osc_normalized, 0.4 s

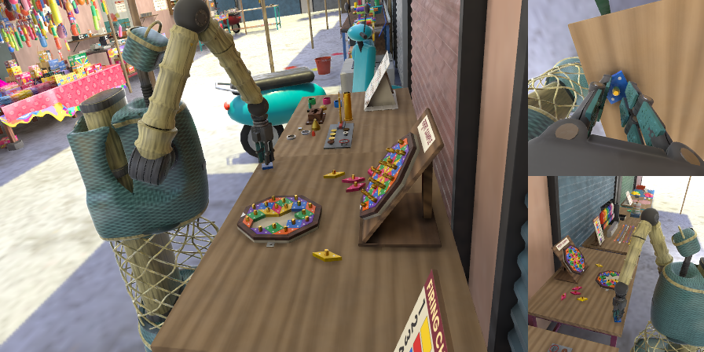R 445 111 43, -1 0 -100, 78 -63 0, 26. Base. Camera 621 -1534 707, -11 91 -41, 99 5 -15

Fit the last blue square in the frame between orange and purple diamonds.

[-0.001, 0.000, -0.047, 0.012, 0.007, 0.010, 0.53, 0.000, 0.000, 0.000]
